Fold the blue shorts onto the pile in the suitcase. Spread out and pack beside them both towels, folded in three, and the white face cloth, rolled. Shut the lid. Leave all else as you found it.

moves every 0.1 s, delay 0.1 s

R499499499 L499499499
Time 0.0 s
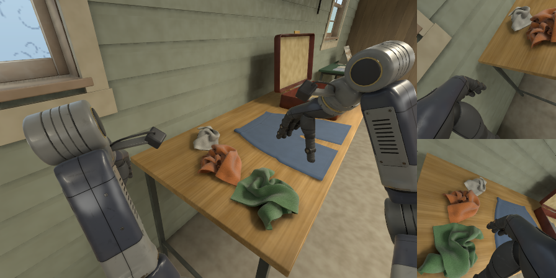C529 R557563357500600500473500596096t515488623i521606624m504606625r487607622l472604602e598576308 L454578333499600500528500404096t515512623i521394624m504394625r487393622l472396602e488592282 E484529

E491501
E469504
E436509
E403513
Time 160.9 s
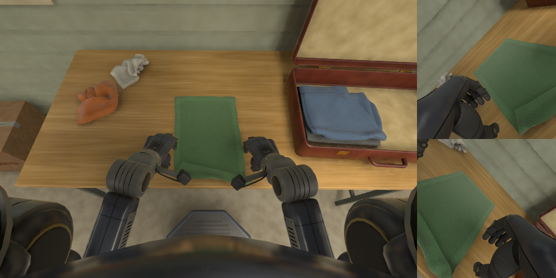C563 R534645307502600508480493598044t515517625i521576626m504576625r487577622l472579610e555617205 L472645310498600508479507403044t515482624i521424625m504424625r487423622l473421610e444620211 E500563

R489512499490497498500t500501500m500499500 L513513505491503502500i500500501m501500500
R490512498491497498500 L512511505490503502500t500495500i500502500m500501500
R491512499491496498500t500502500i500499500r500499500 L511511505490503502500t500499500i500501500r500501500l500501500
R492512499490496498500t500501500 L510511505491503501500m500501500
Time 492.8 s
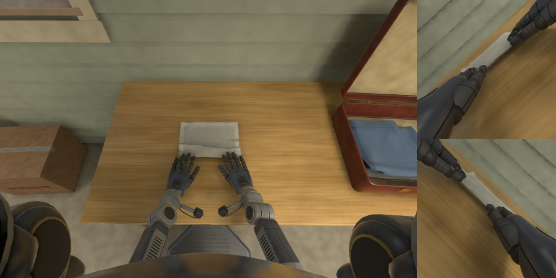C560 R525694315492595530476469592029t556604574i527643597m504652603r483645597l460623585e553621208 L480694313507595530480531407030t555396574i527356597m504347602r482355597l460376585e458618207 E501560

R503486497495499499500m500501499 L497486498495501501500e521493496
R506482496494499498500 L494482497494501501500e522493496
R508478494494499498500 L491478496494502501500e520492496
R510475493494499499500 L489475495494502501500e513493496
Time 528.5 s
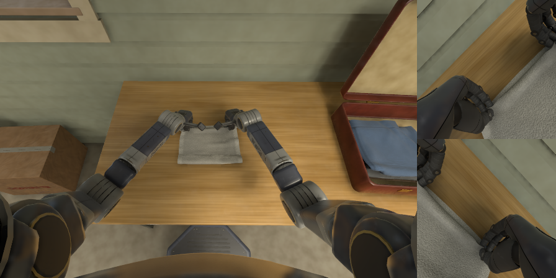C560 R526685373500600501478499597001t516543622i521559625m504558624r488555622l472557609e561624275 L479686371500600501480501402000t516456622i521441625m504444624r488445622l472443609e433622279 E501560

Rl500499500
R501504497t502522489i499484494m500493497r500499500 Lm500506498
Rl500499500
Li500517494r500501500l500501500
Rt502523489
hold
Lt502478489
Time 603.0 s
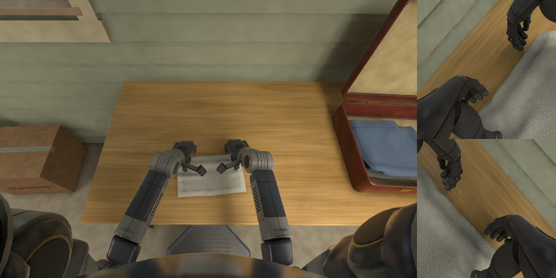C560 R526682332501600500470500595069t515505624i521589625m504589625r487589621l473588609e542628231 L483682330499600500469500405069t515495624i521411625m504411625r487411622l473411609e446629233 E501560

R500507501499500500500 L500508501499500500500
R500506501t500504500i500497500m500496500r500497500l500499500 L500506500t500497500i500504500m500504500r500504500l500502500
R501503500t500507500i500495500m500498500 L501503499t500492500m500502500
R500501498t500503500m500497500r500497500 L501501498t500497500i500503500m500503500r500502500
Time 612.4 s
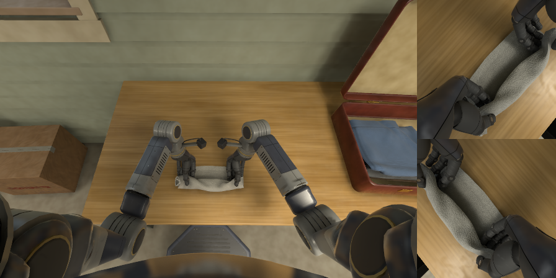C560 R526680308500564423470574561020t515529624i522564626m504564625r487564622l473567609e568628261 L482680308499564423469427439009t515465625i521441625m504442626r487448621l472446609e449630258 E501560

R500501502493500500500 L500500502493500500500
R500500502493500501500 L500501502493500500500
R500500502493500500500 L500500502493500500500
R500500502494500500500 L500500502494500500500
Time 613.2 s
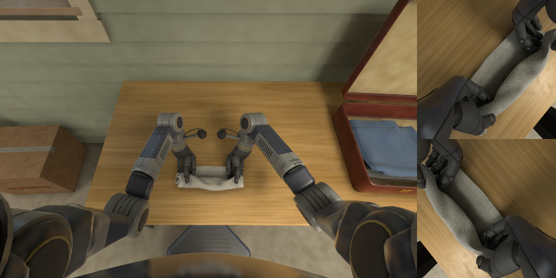C560 R526680310499549413470583547020t515529624i522564626m504564625r487563622l473567609e569623273 L483680310499549413469417453009t515465625i521441625m504442626r487448621l472446609e451627269 E501560

Rr500502500
Ri499500500m500501501
R500500498502500500500r500502500 L500500498502500500500
R500500497505500500500 L500500497505500500500
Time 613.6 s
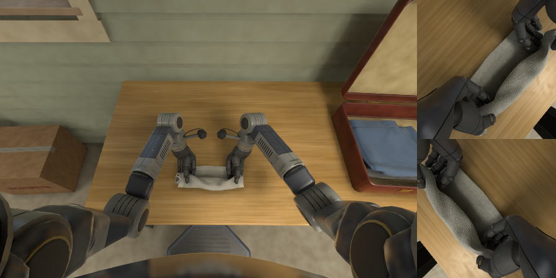C560 R526680310499550413470583548020t515529624i521564626m504564625r488564621l473567609e569623273 L483680310499550413469417453009t515465625i521441625m504442626r487448621l472446609e451627269 E501560

R500499496507500500500r500503500 L499499496507500500500
R500499496508499500500m500501500 L499499496508500500500
R500499496509499500500 L499499496509500500500t500499500i499500500r500497500l500497500
R500499496509500500500 L500499496509500500500t500502500i500498500m500498500r500493500l500494500
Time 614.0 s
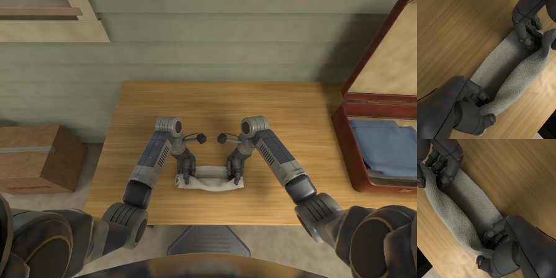C560 R526680309500559419470577556020t515529624i521564626m504564626r488566621l473567609e569625267 L482680309499559419469423444009t515465625i521441625m504442626r487448621l472446609e450629264 E501560

R500500495510500500500r500499500 L500499496510500500500t500503500i500497500m500496500r501492500l499491500
R500500495511500500500 L499499496511500500500r500493500l500493500
R500499495511500500500 L499499495511500500500t500502500r500495500l500495500
R500499495511500500500 L500500495511500500500
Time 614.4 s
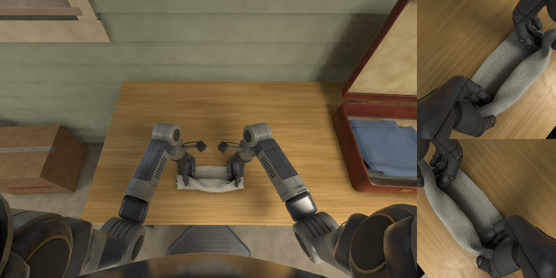C560 R526680308500572431470566569020t515529624i521564626m504565626r488565621l473567609e566629254 L482681308499572431469434431015t515468625i521438625m504438626r487438621l472436609e449630253 E501560

R500500494512500500500 L500500495512500500500
R500500494513500500500 L500500494513500500500i500499500m500499500l500499500
R500500494514500500500 L499500494514500500500
R500500494514499500500 L499501494514500500500
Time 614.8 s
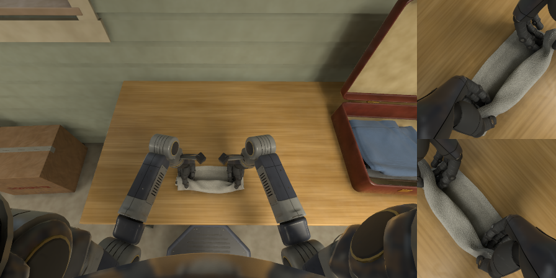C560 R526681306499583444470553579020t515529624i521564626m504565626r488565621l473567609e557631242 L482681307499583444469447421017t515469625i521437625m504438626r487437621l472435609e448631244 E501560

R499501494514499499500e457490463 L500501494514500500500
R500501494515500499500e459486464 L500501494515500500500r500499500
R500502494515500500500e465484465 L499502494515500500500
R500503493515500500500e473483467 L499502493515500501500
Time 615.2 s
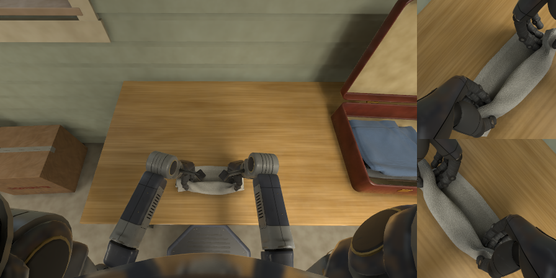C560 R526682305500593464470534589020t515529624i521564626m504565626r488565621l473567609e539627226 L482682305500593464469466411017t515469625i521437625m504437626r487436621l472435609e446629231 E501560

R500502493515500500500e484482468 L500502493516500501500
R501502493516500499500e496483468 L500502494516500500500t500501500m500499500l500499500
R501503494516500499500e503485469 L500502494516500500500
R501503494515500500500t500497501i500503500m500502500r500502500l500503500 L500502494516500500500t500503500i500497500m500497500r500498500l500497500
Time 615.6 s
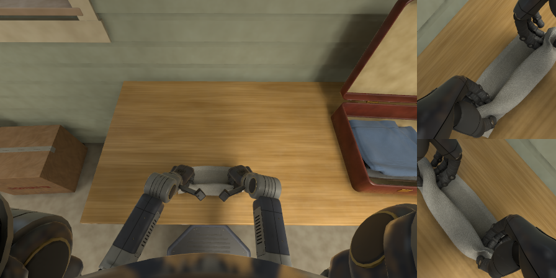C560 R526683304500599487470513594020t515529624i521564626m504565626r488565621l473567609e532619212 L482683304499599487469487406018t515470625i521437626m504436626r487436621l472434609e444624217 E501560

R501501495513500500500m500503500 L500502495513500500500t500503500i500496500m500497500r500497500l501496500
R501500497510500500500t500496500i501505499m500505499r500504500l500504500 L499501497509500500500i500497500l501498500
R501500498505500500500t500493499i501509499m500509499r500507500l500507500 L500500498505500500500t500508500i500492500m500492500r500492500l500492500
R500501499502500500500t500497500i500503500m500503500r500503500l500503500 L500500499502500500500t500503500i500498500m500498500r500497500l500498500
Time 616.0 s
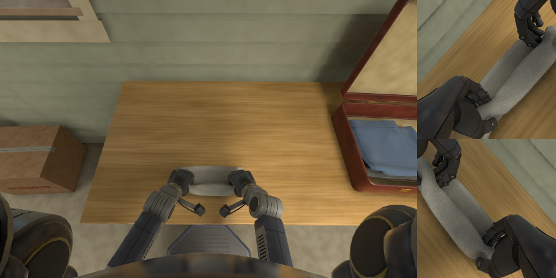C560 R527683303500600504470496595028t515526625i521568625m504569625r488569621l473571609e534614203 L482684303500600504469504405025t515473625i521433626m504433626r487433621l473431609e442619208 E501560

R500500499t500491500i500508500m500508500r500509500l500508500 L500500499501500500500t500509500i500491500m500491500r500491500l500491500
Rt500495500i500504500m500504500r500505500l500505500 Lt500502500i500498500m500498500r500498500l500498500
Rt500488500i500512500m500511500r500512500l500512500 Lt500509500i500491500m500491500r500491500l500491500
R500499499501500500500t500497500i500503500m500502500r500503500l500503500 L500499499501500500500t500502500i500499500m500499500r500499500l500499500
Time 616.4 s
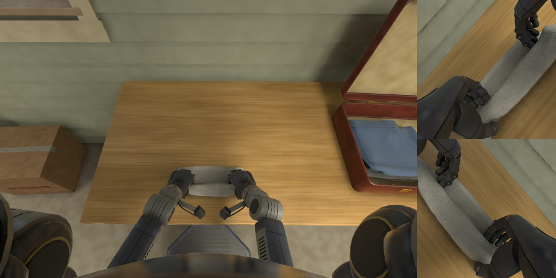C560 R527683303500600505470495595044t515518624i521577625m504577625r488577621l473579609e534613202 L482684303500600505469505405039t515480625i521426626m504426626r487425622l472423609e442618206 E501560

R501497500t500491500i500508500m500508500r500508500l500505500 L499497500t500509499i500491499m500491499r500491500l500491500
R501494501500500500500t500497500i500502500m500503500r500502500 L499493501500500500500t500502499i500499499m500499499r500499500l500499500
R501489503499500500500t500494500i500505500m500506500r500505500l500506500 L500489503499500500500t500509500i500491500m500491500r500491500l501495500
R501486504t500497500m500503500 L500486504t500503500i500497500m500497500r500497500l500498499
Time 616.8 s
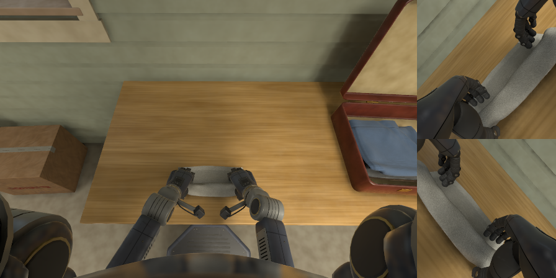C560 R527681303500600506470495595060t515510624i521584625m504584625r488584622l472586609e534613201 L482682303500600506469505405052t515487624i521420625m504419625r487419622l472417610e442618206 E501560

R501484505r500503500 L499484504499500500500t500506500i500494500m500494500r500494500l500494499
R501484505499500500500m500500501r500501500 L499484505t500502500i500498500m500498500r500498500l500497500
R501486505m500499500 L499486506499500500500l500498500
R502489506499500500500t500504500i500496500m500496500r500496500l500497500 L499489506t501496500i500504500m500504500r500504500l500504500
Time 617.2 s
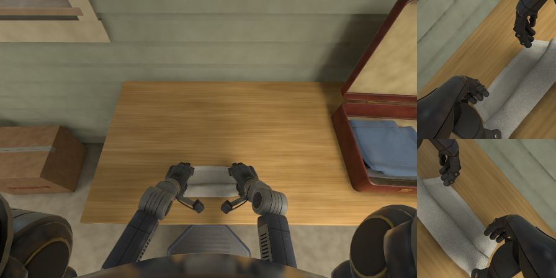C560 R527674305500600504470496595065t515507625i521586625m504587626r487587622l473589609e533614203 L481674306500600504469504405064t514493625i521413625m504414625r487413622l472411609e442619208 E501560

R502491507499500500500i500497500m500499500l500496500 L498491507499500500500t501492500i500505500m500502500l500504500
R503492509498500500500t501513499i500493500m500497500r500494500l500494500 L497492508498500500500t500498500i500503500m500503500l500498499
R503493510498500500500t500504500m500495500 L497493510498500500500t500499500m500501500r500504500l499498498
R504494510498500500500t500504500i500495500r500495500l500496500 L497494510498500500500t500493499i500505500m500504499r500506500l499503498
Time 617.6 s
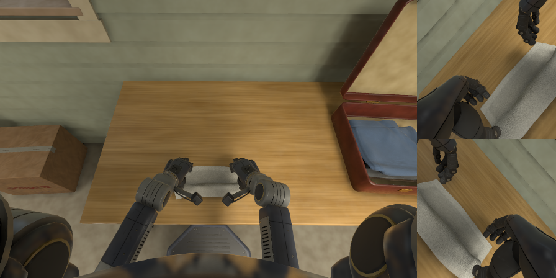C560 R529671309501600502470498595052t515515624i521581625m504584625r488582622l473583609e533616206 L480671309500600502469502405056t515488625i521418625m504417626r487417622l473417611e442620211 E501560

R503495510i500497500m500495500r500496500l500496500 L497495510t500498500i500503500m500503500r500503500l499498499
R504496510499500500500t500503500m500499500r500495500l500495500 L497495510499500500500t500496500i500505500m500505500r500505500l500502499
R504496509499500500500t501513498i500493499m500497499 L497496509t500497500i500505500m500505500l500504500
R503496508499500500500t500501500i500499500m500499500 L497496508499500500500m500505500l500503500
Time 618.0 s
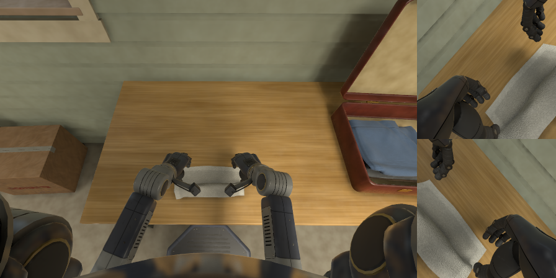C560 R530669313501600500470500595045t515518624i521577625m504579625r488576622l473578609e535620211 L479669313500600500469500405047t515484624i521422625m504421625r487423622l473418609e443623216 E501560

R502498504t500510498i500494499m500495499 L498498504t500494500m500502500l500503500
Rt499496501i500501501m500498501 L499499501t501486498i500507499m500503499
Rt500504500i500498500m500499500 Lt500498500i500502500m500501500
Rt500494501i500502501m500499501 Lt499504500i500499500l500501500
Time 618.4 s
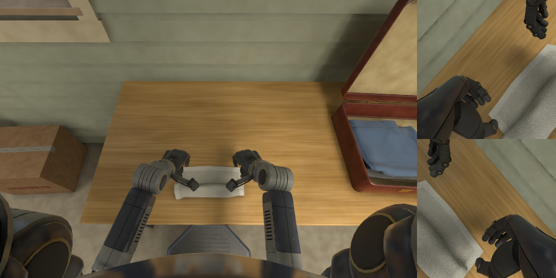C560 R531668315501600499470501595036t515523624i521573625m504575625r488575622l473577609e537622214 L478668315500600499469499405031t516474624i521429625m504426625r487425622l473422609e444624218 E501560

R500500500t500497500i499500500m500498500r500499500l500499500 L501500500t499507501m500501501r500501500l500501500
R498503502i500501500 L502503502l500501500
R497506505500501500500r500498500l500498500e499502505 L502506505500499500500m499500500r500502500l500502500
R496508508t500505500i500498500m500499500r500498500e499503507 L503508507t500495499i500502500m500501499
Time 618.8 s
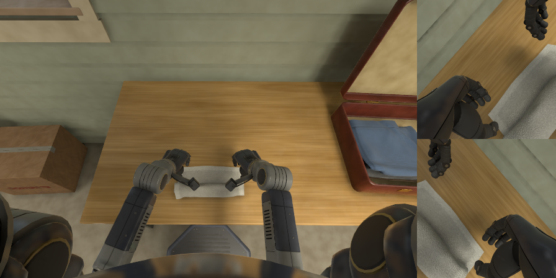C560 R530669315500600499470501595038t515520624i521574625m504574625r488574622l473576609e537622215 L479669316500600499469499405038t515480624i521426625m504427626r487426622l473423609e444625219 E501560

R496510509500501500500t500502500i500497500m500497500r500497500l500498500 L503509508500498500500t500497500m500503500r500503500l500503500
R496511508500502500500t500505500m500498500l500498500 L503511508t500495500m500502500
R496511508500502500500t501512498i500493499m500495499r500497500l500497500 L504512508500498500500t501489498i500505499m500504499r500503500l500503500
R496512508500502500500t500502500i500499500m500499500 L503512507500498500500t500499500i500501500m500501500
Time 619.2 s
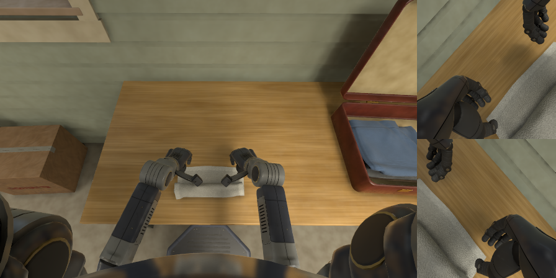C560 R528674319501600499472501596031t515525624i521571625m504571625r488571622l472574609e538624218 L480674320500600499471499404032t515475624i521428625m504429625r487429622l472427609e444626222 E501560

R496512506501502500500t500507498i500495499m500496499r500498500l500498500 L503512505500498500500t501494499i500504500m500503500r500502500l500502500
R497511504t499495501i500501500m500499500 L502511503t499504501i500500501m500501501
R498511502500501500500 L501511501t500498500i500501500m500501500
R499510500i500502501 L501510501t500504501
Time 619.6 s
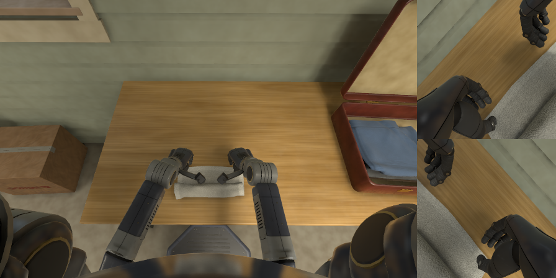C560 R527680322501600499475501597026t515527624i521568625m504568625r488569622l472571609e540625221 L481680322500600498473498404025t515472624i521431625m504431625r487431622l472429609e445627225 E501560

R500509500 L501509501
R500508500 L501508500
R500507500 L501506500
R499505499 L500505499
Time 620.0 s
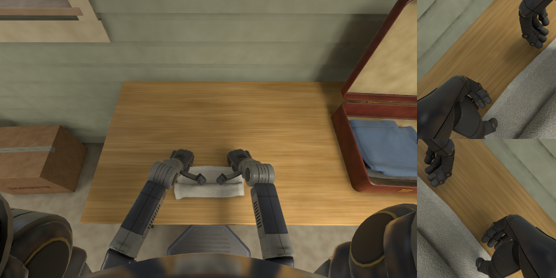C560 R527683323501600499475502597028t515526624i521569625m504568625r488569622l472571609e540626222 L481684322500600498473498404027t515474624i521432625m504431625r487431622l472429609e445627226 E501560

R500503499 L500504499
R500502499
hold
hold
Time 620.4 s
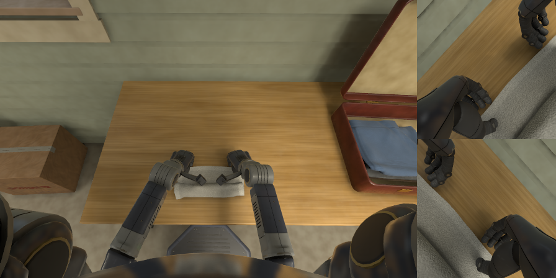C560 R527685323501600499475501597028t515525624i521569625m504568625r488569622l472571609e540626222 L481685322500600499473499404028t515474624i521432625m504431625r487431622l472429609e445627226 E501560

hold
R500500499 L500500499
R500501499 L500502499
L500503499
R500501499 L500503499
L500504499t500501500
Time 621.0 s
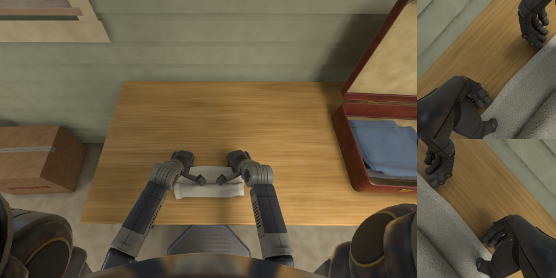C560 R527685323501600499475501597028t515525624i521569625m504568625r488569622l472571609e540626222 L481686323500600499473499404028t515474624i521432625m504431625r487431622l472429609e445628226 E501560

L500504499
R500501499
Rt501499501
Rt501503499i500498499r500494500l500494500 Lt500496500m500501500r500505500l500505500
R500502498t501512497i500493498m500498499 L500504497t501485497i499506499m500504499
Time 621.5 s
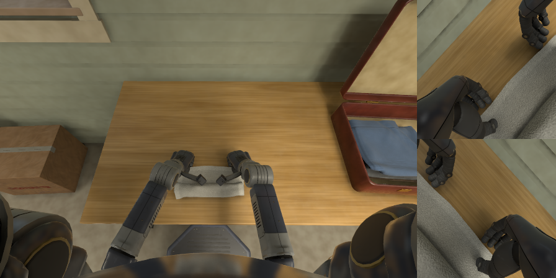C560 R527685323501600499475501597027t515526624i521569625m504568625r488569622l472571609e540626222 L481686323500600499473499404028t515475624i521432625m504431625r487431622l472429609e445628227 E501560

Rt502521493i500489497m500495498 L500504496t503475492i499512497m500507498
R499501498t503526491i499487497m500493498 L500503497t503472490i499514496m500508498r500502500l500503500
R500500498i499490497m500494499r500499500l500499500 L500502498501499500500i500510497m500506498r500503500l500503500
R500500497i500491497m500495499r500498500l500498500 L500501497i500509498m500505499r500504500l500504500
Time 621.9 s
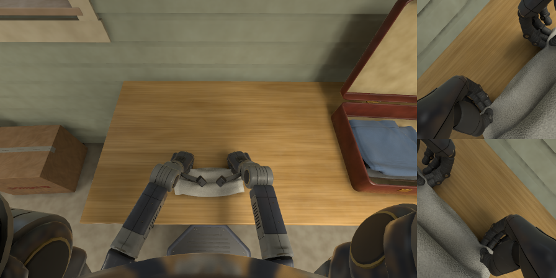C560 R526686322501600499475502597002t516544619i521560623m504562623r488563622l472565610e540625221 L481687322500600499473499404001t516456619i520440623m504439623r487436622l472435609e445627226 E501560

R500500497t502513495i500490497m500496500r500497500l500497500 L500502496t502487495
R500501497i500489497m500496500r500496500l500496500 L500503496i500511497m500504499r500503500l500503500
R500501497t502514494i499488496m500496499 L500503495t502486494r500503500l500503500
R500502496t502515494i499486496m500495499r500497500l500497500 L500504494t501485493i500513496m501505499r500503500l500503500
